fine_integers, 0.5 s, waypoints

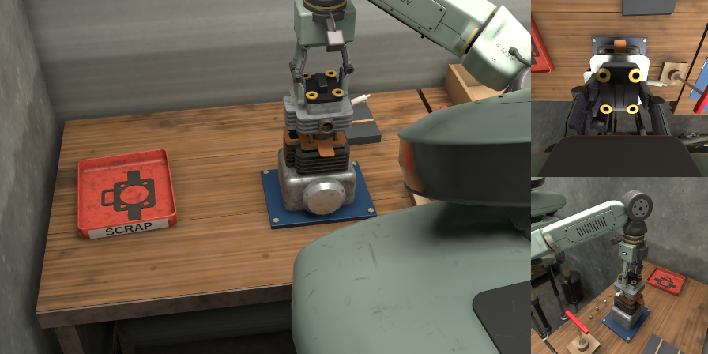R 718 -25 238, 0 0 -100, -13 -99 0, 58. Base. Camera -133 288 846, 73 -19 -66, -26 -97 -2
71820,-2532,23816,31323,-2083,1,5766,0,0,0

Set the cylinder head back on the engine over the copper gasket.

71770,-2540,22071,31337,-2091,-2,4850,-3,-2,-1
